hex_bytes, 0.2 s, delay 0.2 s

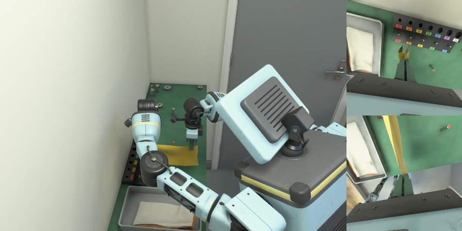R 79 945 1015, -1 100 -2, 10 2 100, 2. L -112 945 1030, 0 100 0, 10 0 99, 3. Base. Camera 1148, 0 60 80, 100 0 0

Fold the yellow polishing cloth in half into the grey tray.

800800800800800800F49800800800800800800F5D68C973800
